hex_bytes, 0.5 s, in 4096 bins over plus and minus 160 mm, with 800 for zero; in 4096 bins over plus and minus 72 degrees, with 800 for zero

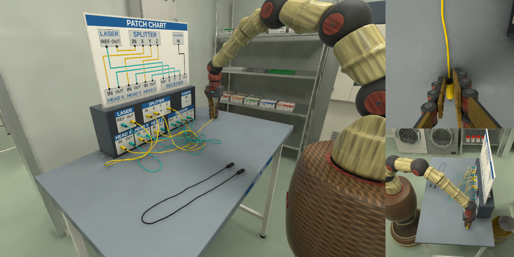R 121 398 1093, 2 100 4, -85 -1 53, 11. Base. Camera 418, -1 40 92, 100 2 0

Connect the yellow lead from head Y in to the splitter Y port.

A746074527EC80D6AFFF5800800800
